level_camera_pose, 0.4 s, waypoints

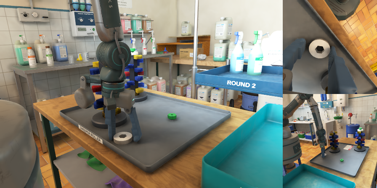R -98 283 536, -8 100 3, -97 -8 25, 67. Camera 303, -1 28 96, 100 4 0
R476571384492600503403492525067

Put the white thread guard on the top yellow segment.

hold
